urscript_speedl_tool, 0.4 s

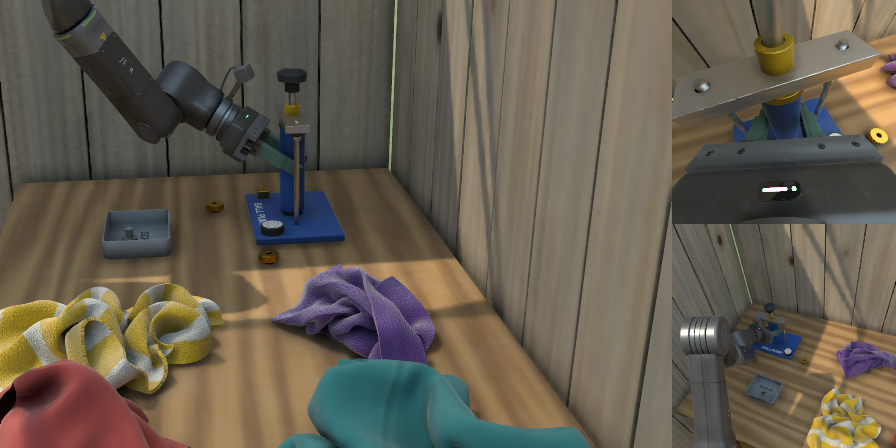R -57 475 1473, 86 50 -11, -12 0 -99, 40. Base. Camera 575, 1 37 93, 100 -2 0

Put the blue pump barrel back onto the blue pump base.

speedl(in_tool([-0.009, -0.006, 0.008, 0.00, 0.00, 0.00]), a=5)
rq_move(254)
set_base([0.000, 0.000, 0.000])
